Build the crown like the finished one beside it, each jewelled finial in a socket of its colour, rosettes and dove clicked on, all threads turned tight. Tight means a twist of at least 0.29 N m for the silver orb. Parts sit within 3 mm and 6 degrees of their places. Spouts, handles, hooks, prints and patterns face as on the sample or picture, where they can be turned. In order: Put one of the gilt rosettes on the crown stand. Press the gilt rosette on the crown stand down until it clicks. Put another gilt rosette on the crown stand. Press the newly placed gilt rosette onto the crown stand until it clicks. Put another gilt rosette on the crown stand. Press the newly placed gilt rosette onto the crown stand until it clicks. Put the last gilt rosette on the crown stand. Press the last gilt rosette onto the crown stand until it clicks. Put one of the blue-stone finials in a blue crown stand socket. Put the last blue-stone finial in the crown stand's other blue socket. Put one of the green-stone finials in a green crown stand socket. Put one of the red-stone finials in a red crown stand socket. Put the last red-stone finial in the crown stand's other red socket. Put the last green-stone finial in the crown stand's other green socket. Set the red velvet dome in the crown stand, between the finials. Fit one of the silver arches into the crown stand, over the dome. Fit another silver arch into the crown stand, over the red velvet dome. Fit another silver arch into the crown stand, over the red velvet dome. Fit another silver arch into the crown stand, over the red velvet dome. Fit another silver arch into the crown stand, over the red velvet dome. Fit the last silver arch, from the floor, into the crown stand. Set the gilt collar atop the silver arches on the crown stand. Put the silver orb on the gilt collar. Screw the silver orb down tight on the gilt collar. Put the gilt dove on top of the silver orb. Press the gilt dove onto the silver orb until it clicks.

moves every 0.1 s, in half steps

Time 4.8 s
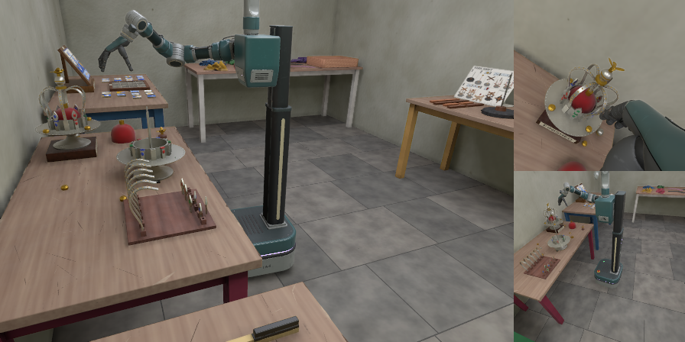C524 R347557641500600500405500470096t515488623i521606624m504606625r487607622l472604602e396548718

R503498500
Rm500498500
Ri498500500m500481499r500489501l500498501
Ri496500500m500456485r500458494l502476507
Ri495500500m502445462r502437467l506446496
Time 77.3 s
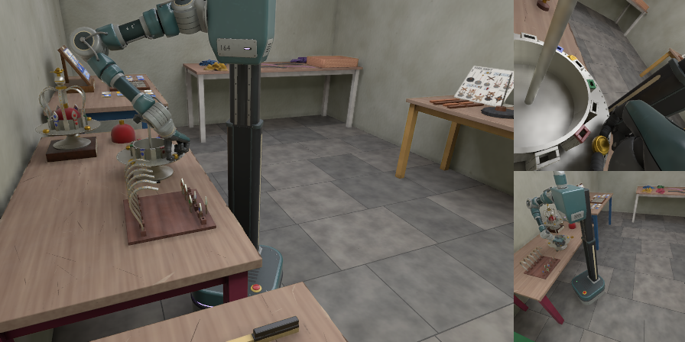C524 R427628554500600500539500592010t517530606i518564607m506545563r490543556l478542551e364527552

R502504502
R502504502
R502498500
hold
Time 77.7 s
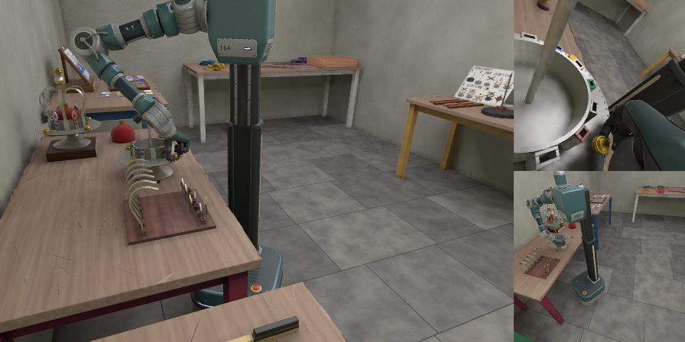C524 R427628554500600500539500592010t517530606i518564607m506545563r490543556l478542551e364528552

hold
hold
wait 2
Rt501503499i501495498
R502498502t500501500i500498500
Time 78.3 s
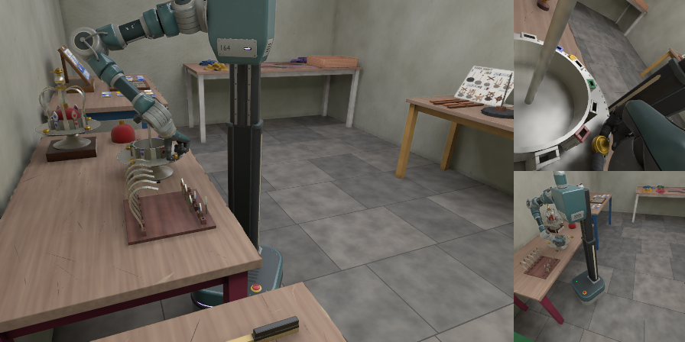C524 R427628554500600500539500592010t517530606i518564607m506545563r490543556l478542551e364528552

Rt500499500i500501500
Rt500498500
R502494502t500498500i500502499
R502486500t500497500
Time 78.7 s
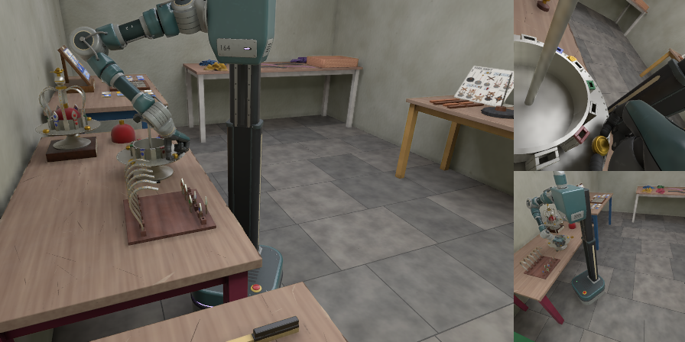C524 R427628554500600500539500592013t517528606i518566607m506545563r490543556l478542551e364527552

R500480498t499497500i500503500
R499478494m500500502r500499501l500499501
R496482485m500499506r500497503l501497503
R494490481t500499500r500498506l500498505
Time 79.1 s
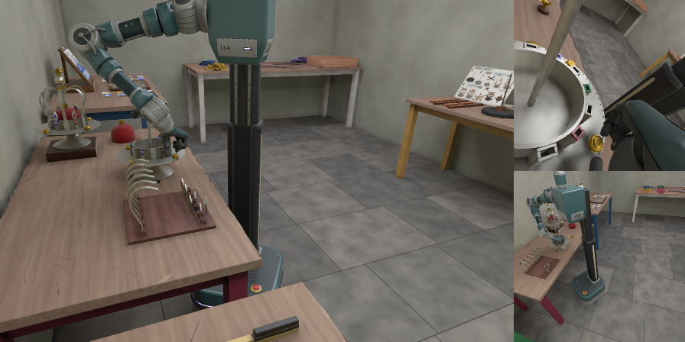C524 R426623552500600500539500592017t516525606i518569607m506544567r490540558l479539553e363525553

R494500481m500500506
R496508487i500500501m500500506r500500503l500500502
R499512494i499500501r500500502l501500502
R500512500r500500502
